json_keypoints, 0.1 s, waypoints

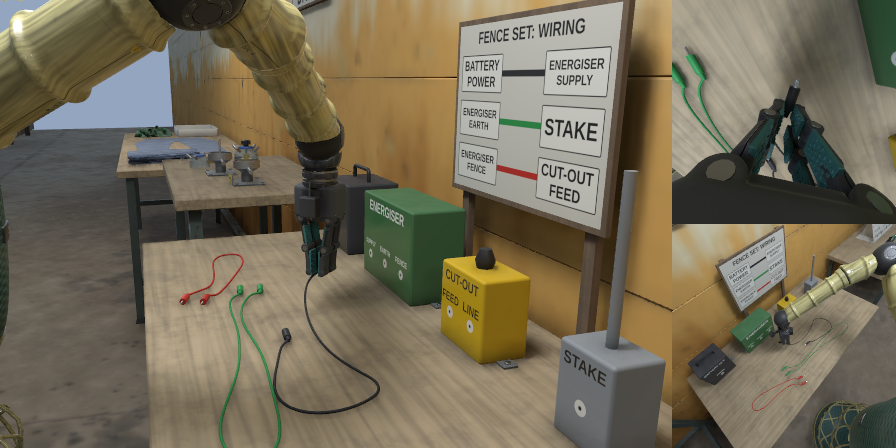R 717 -138 907, 0 -1 -100, 65 -76 1, 12. Base. Camera 338 -1139 1235, 37 90 -23, 93 -38 0
{"arm": {"points": [716.5, -137.4, 1027.3, 706.3, -126.3, 907.2, 726.8, -150.4, 907.4]}, "base": [0.0, 0.0, 0.000]}

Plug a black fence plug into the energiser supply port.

{"arm": {"points": [749.6, -63.6, 1027.7, 747.7, -54.9, 907.6, 754.2, -73.8, 907.8]}, "base": [0.7, 0.0, 0.000]}
